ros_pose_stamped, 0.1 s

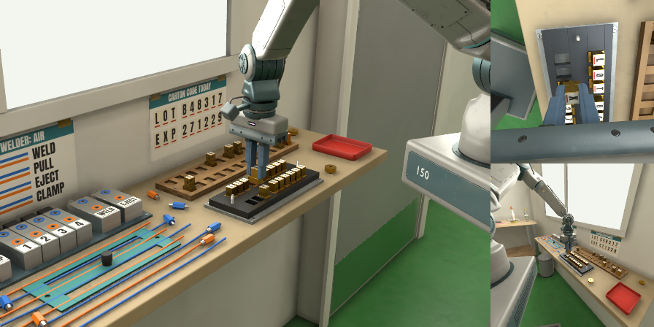R 397 -298 838, 0 0 -100, 48 -88 1, 15. Base. Camera 930 762 1329, -40 -84 -37, -91 42 3
pose: {position: {x: 0.3968, y: -0.2977, z: 0.8378}, orientation: {x: 0.969, y: 0.248, z: 0.001, w: 0.003}}
gripper: {position: 0.0150}
base: {forward: 0.0000, left: 0.0000, turn_left: 0.000}

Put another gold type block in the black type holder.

pose: {position: {x: 0.3983, y: -0.2826, z: 0.8347}, orientation: {x: 0.969, y: 0.248, z: 0.001, w: 0.001}}
gripper: {position: 0.0000}
